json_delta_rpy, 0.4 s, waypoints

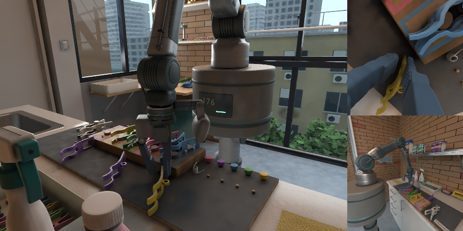R 562 67 40, 0 0 -100, -61 79 0, 15. Base. Camera 967 414 347, -76 -58 -28, -60 80 -3

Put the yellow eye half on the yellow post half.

{"arm": {"position": {"x": 0.0, "y": 0.0, "z": 0.2}, "grip": 0.00}, "base": {"forward": 0.0, "left": -0.4, "turn_left": 0.0}}
